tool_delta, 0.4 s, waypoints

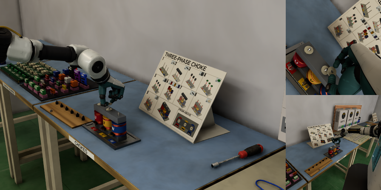R -130 538 1316, 0 100 0, 55 0 83, 8, tips 17 31 106, 18 62 108, 6 45 62, -10 43 56, -22 42 50. Base. Camera 663, 0 35 94, 100 1 0

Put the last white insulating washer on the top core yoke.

R435490504501500511492t499503498i501494497m500500500r500500500l500500500 B500500500
